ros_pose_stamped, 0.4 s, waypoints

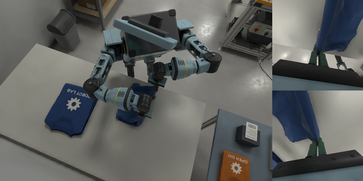R 545 -156 182, 5 5 -100, 63 77 7, 6. L 372 -21 182, 5 6 -100, -62 -78 -8, 7. Base. Camera 799 -307 1159, -40 14 -91, 24 97 4
right_pose: {position: {x: 0.5452, y: -0.1564, z: 0.1815}, orientation: {x: 0.335, y: 0.941, z: 0.031, w: 0.017}}
right_gripper: {position: 0.0064}
left_pose: {position: {x: 0.3723, y: -0.0206, z: 0.1818}, orientation: {x: -0.944, y: 0.328, z: -0.011, w: 0.038}}
left_gripper: {position: 0.0066}
base: {forward: 0.0000, left: 0.0000, turn_left: 0.000}

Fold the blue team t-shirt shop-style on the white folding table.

right_pose: {position: {x: 0.5679, y: -0.1241, z: 0.1464}, orientation: {x: 0.330, y: 0.944, z: -0.007, w: 0.003}}
right_gripper: {position: 0.0059}
left_pose: {position: {x: 0.3941, y: 0.0103, z: 0.1466}, orientation: {x: -0.947, y: 0.322, z: 0.005, w: -0.005}}
left_gripper: {position: 0.0065}
base: {forward: 0.0000, left: 0.0002, turn_left: 0.000}
